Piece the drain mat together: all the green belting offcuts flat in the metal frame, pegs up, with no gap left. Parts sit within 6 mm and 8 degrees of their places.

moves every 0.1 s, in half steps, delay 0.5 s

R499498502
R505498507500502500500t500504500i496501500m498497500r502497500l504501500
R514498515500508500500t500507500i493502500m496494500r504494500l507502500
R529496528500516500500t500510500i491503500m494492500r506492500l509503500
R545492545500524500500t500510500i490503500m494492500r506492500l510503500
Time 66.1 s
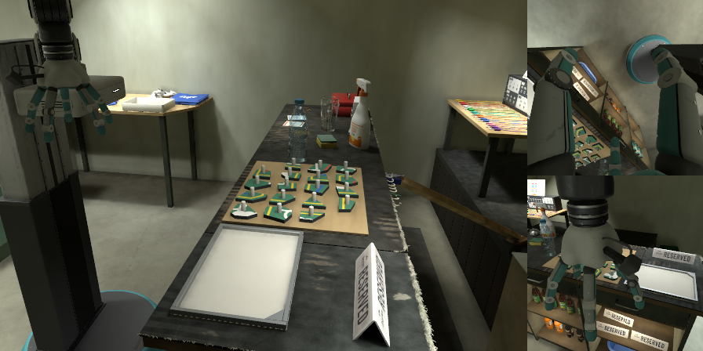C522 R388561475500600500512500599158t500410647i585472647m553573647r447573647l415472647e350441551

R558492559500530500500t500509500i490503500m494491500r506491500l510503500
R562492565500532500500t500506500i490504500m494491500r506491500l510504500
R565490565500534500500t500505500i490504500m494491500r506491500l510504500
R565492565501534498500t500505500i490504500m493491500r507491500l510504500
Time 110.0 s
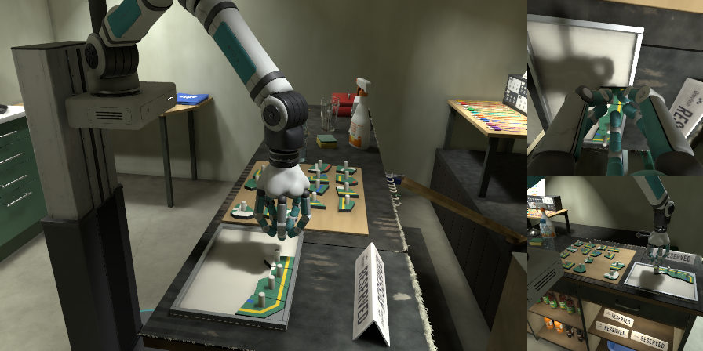C522 R512604438500600500556500417024t500480646i519494646m511516647r489516646l481493646e450478490

R553500591500462500500
R554500590500464500500
R554500590503464500500
R552500590503462500500
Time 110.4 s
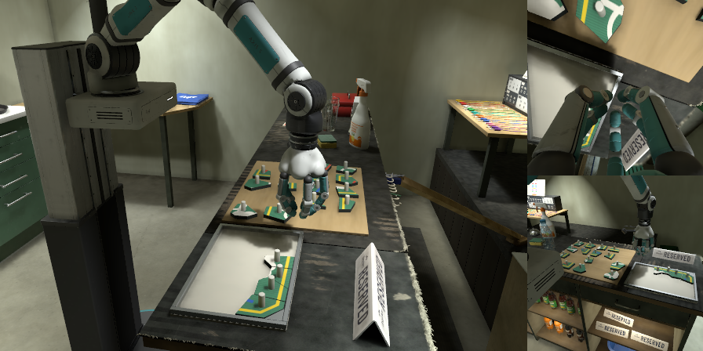C522 R522603455500600499574500432024t500480646i519494646m511516647r489516646l481493646e454476498

R552500590500462500500
R554500590500462500500
R554500590501462498500
R553500589501464498500
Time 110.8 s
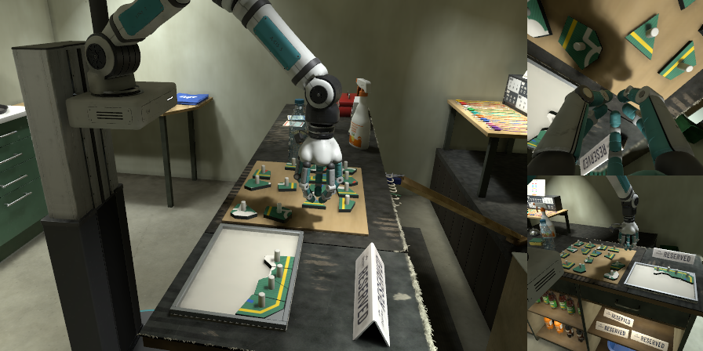C522 R534603475500600499589500455024t500480646i519494646m511516647r489516646l481493646e460477507

R551500587501464498500
R550500583500464500500
R543500575500468500500
R532500554501476498500
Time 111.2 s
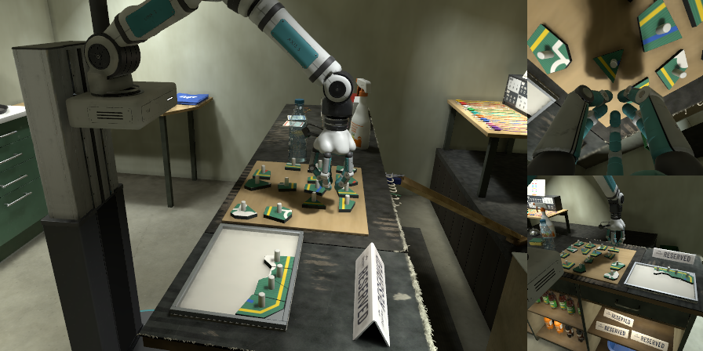C522 R547604497500600500599500486024t500480646i519494646m511516647r489516646l481493646e467481519

R518500531501484498500
R505498512
R499498502
hold
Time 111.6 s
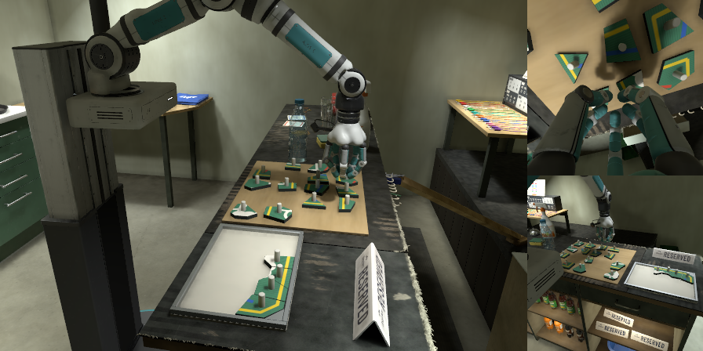C522 R559604515499600499599501512024t500480646i519494646m511516647r489516646l481493646e473488528

hold
hold
hold
R497498495
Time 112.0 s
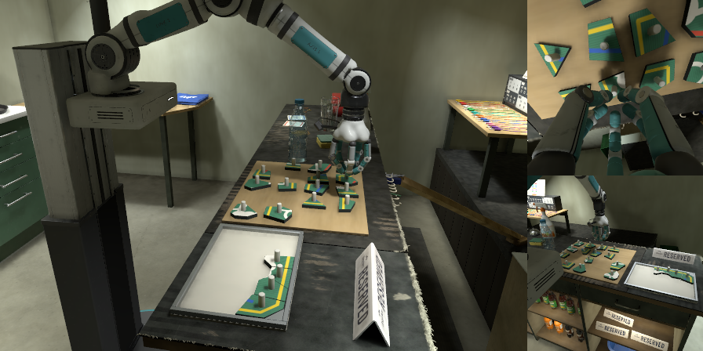C522 R561604520500600500598500519024t500480646i519494646m511516647r489516646l481493646e474489530

hold
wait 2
R496520499
R496540499t500501500i499500500m499499500r501499500l501501500
R498548499t500505500i496501500m497496500r502496500l504502500
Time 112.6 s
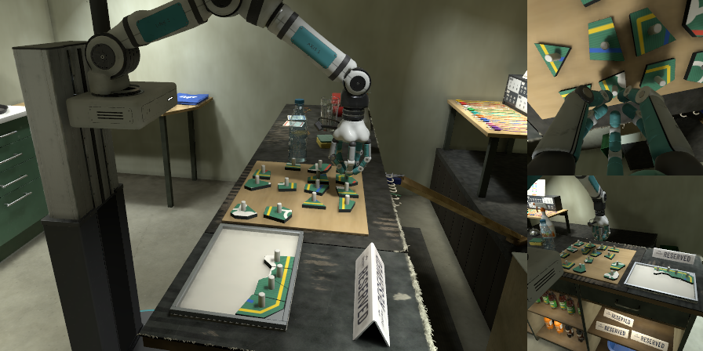C522 R561604519500600500598500519024t500480646i519494646m511516647r489516646l481493646e474489529

R498544499
R496532499t500505500i496501500m497496500r503496500l504501500
R496518499t500505500i496501500m497495500r503496500l504501500
R498506499t500505500i496501500r503496500l504501500
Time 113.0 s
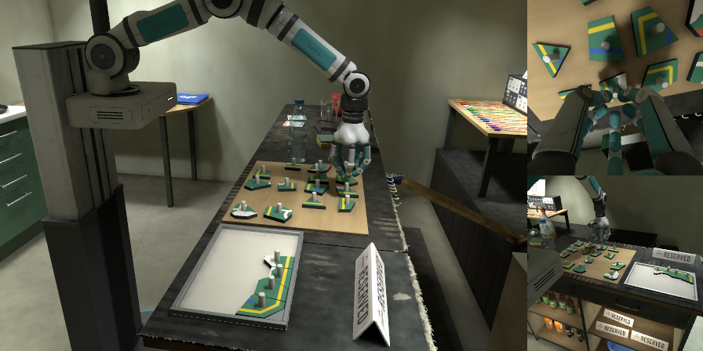C522 R561608519500600500598500519024t500480646i519494646m511516647r489516646l481493646e474490529

Rt500505500i496502500m497495500r503496500l504501500
Rt500499500i496502500m500499499r501500500l505501500
Rt500499499i495502500r500500499l505502500
Rt500504498i497501498m497496497r503496497l503501498
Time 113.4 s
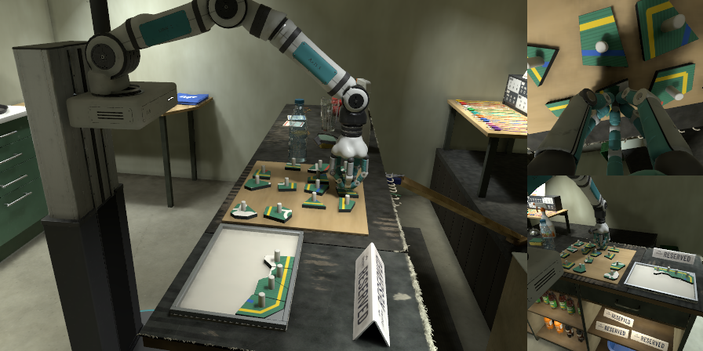C522 R561616519500600500598500519013t500486646i515495646m508512647r491512647l485495646e477496529

R498488499t500508497i493502495m494491495r506492495l507502495
R497472497t500511495i489504492m491488493r508488493l511504492
R494450495500496500500t500511494i487504492m491487492r509488492l513504492
R489438485500492500500m491488492l512504493
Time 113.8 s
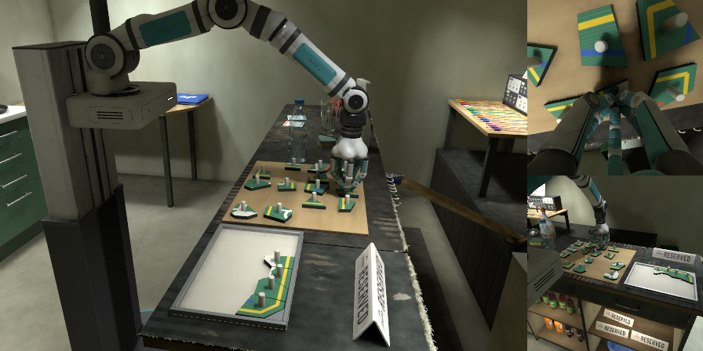C522 R561617519500600500598500519011t500487647i512496648m508511647r492511647l488496648e477497529

R473442464500482500500i488504493
R459456440500468500500
R448474423500458500500
R442488415500452500500
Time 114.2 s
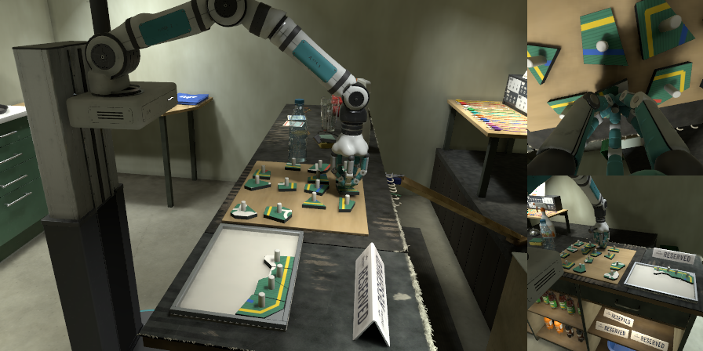C522 R561611519500600500598500520007t500489647i511496646m507509647r493509647l489496646e475493529

R439496412500448500500
R441498412500446500500
R441498412500446500500
R440498413499448502500
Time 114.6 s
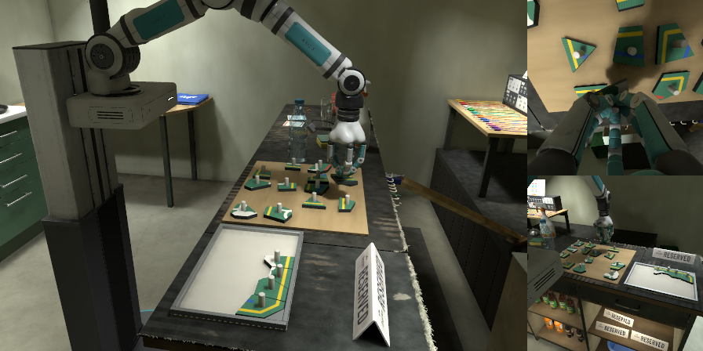C522 R553602508500600500591500541007t500489647i511496646m507509647r493509647l489496646e469483524

R440498413499448502500i489503493m490488491l511503493
R440498413499446502500
R440498413500446500500
R440496413500448500500
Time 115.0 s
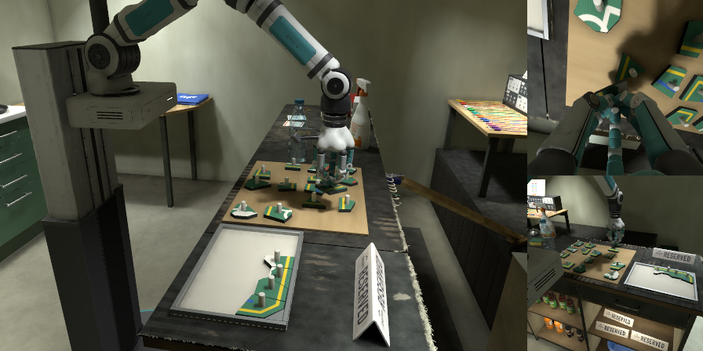C522 R543602491501600500572499569007t500489647i511496646m507509647r493509647l489496646e465478517

R440498413500448500500
R442500415499448502500t500511494i489503494m490487491l510503494
R440504416497456500500
R445512420498466499500
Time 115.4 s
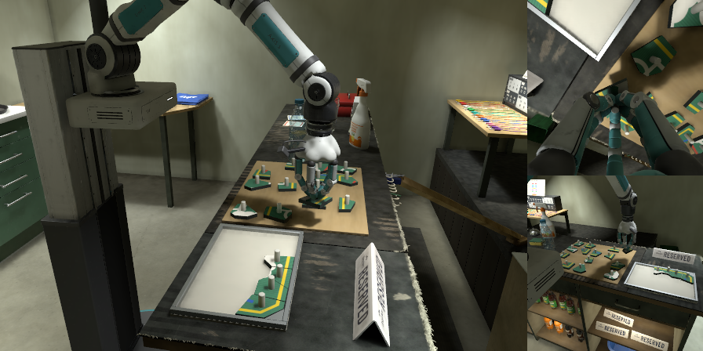C522 R529602470500600500535500594007t500489647i511496646m507509647r493509647l489496646e458475506

R455530436500480500500
R469542457500490500500
R484540478
R494530495
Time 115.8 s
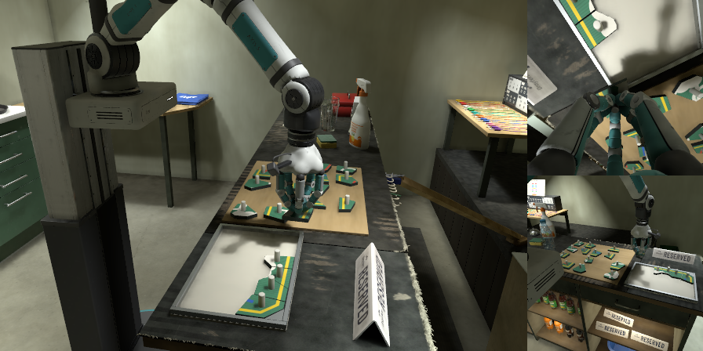C522 R518602453500600500503500600007t500489647i511496646m507509647r493509647l489496646e453475499

R496516502
hold
hold
Rt500512493i490503494m490487490r509488492l509503495
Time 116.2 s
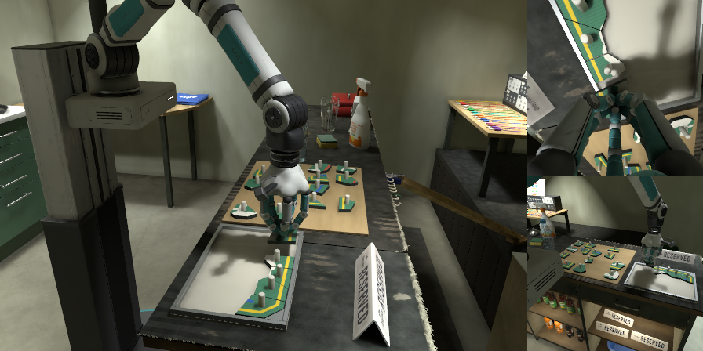C522 R510610440500600501489499599007t500489647i511496647m507509647r493509647l489496646e451480490

hold
hold
R499496504
R500496506
hold
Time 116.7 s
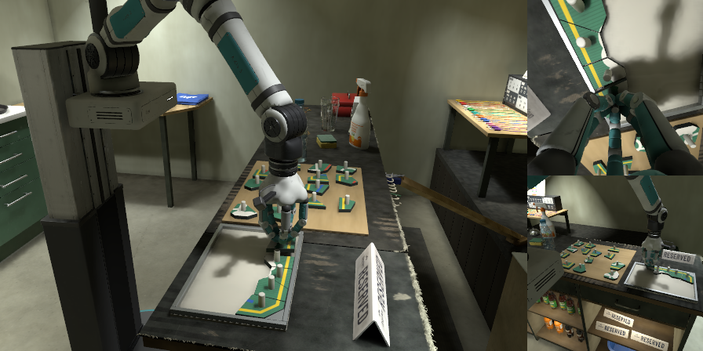C522 R509613440500600500489500599007t500489647i511496647m507509647r493509647l489496646e452481489

R499498502
Ri491502495r509488491
hold
R496502502500502500500
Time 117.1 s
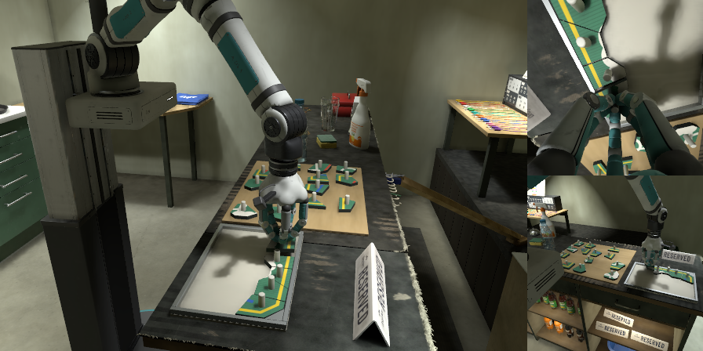C522 R510612441500600500489500599007t500488647i511496647m507509647r493509647l488496647e452481489

R496508502499504502500
R496512502499504502500
R497512503500504500500
R497512500
R500510497
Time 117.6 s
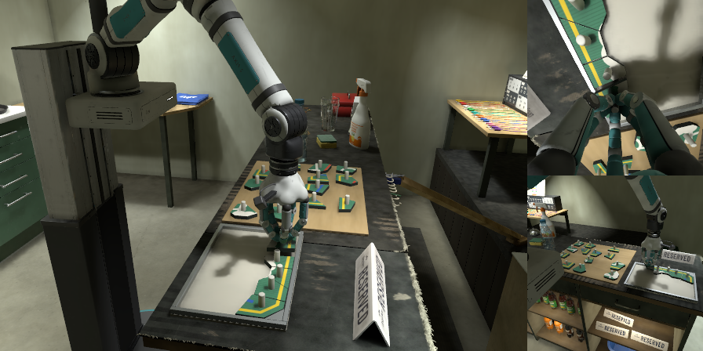C522 R510613441500600500490500599007t500488647i511496647m507509647r493509647l489496647e452481489

R500506497t500507497i496501498m495493495r505494496l505501498
R500504500t500500499i499500500m500499500r501500500l500501500
Rt500499500i501500500m500501500r500501500l499500500
Rm500501500r500501500
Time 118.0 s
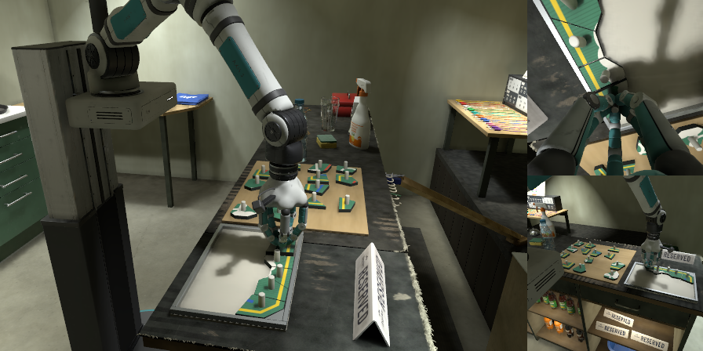C522 R509616441500600500492500600007t500488647i511496647m507509647r493509647l489496647e453483489

Rt500500499i501500499m500501499r499500499l499500499
Rt500499499r499501499
Rt500495499i505498499m503504499r497504499l496498499
Rt500492500i507498500m505506500r495507500l493498500
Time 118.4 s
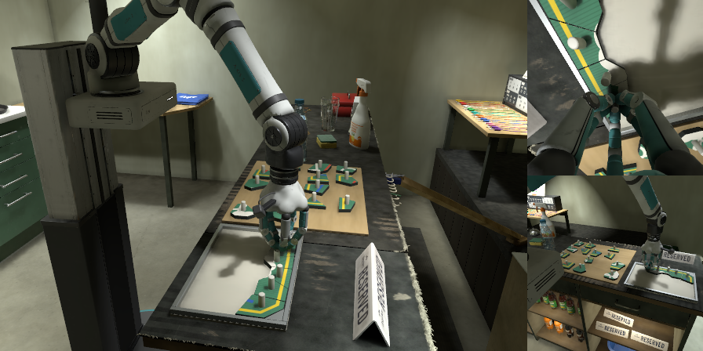C522 R510617440500600500492500600010t500487647i513495647m508510648r492510647l487496647e453484488

Rt500494500i505498500m504505500r497505500l494498500
Rt500497500m502503500l497499500
R497490500i501500500l499500500
R497478500t500501500
R500462506
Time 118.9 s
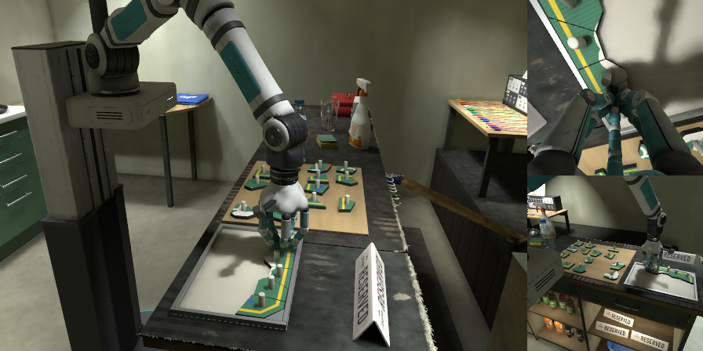C522 R510617440500600500492500600015t500484646i515495646m509512646r491512646l485495646e453484488

R504444514
R513440530500502500500
R528450556500506500500
R541470578500510500500
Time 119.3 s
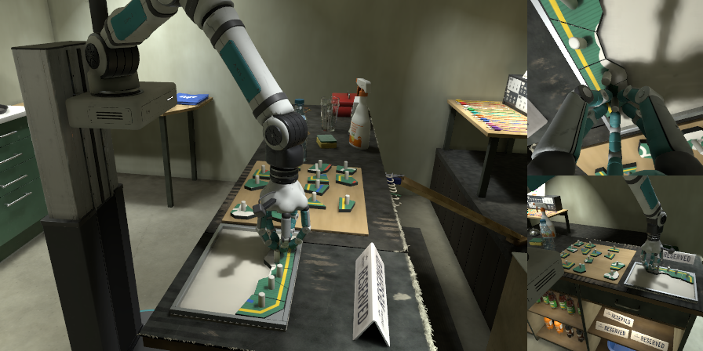C522 R510615440500600500492500600024t500479646i519494646m512516646r488516646l481494646e453483489

R547486589500512500500
R550496592500512500500
R549498593500514500500
R549500593500514500500
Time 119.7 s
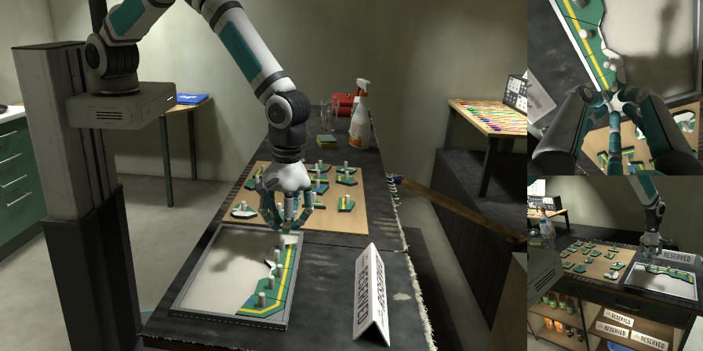C522 R513604447500600500494500600024t500480646i519494646m512516646r488516646l481494646e451476494

R549500593501514498500
R550500592501514498500
R549500590501514498500
R547500592500512500500
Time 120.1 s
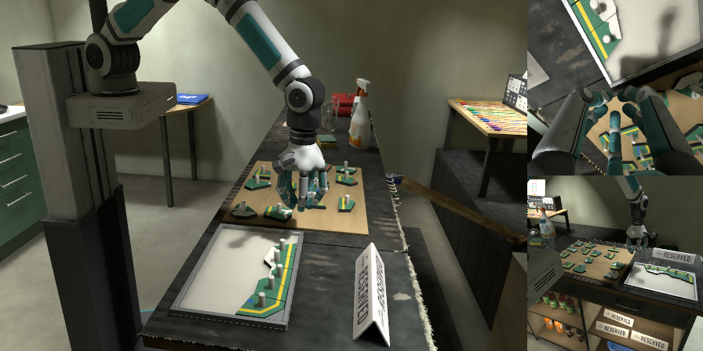C522 R523603464500600499502501600024t500480646i519494646m512516646r488516646l481494646e455474502

R547500592500512500500
R549500593501514498500
R550500592501514498500
R549502590500512500500
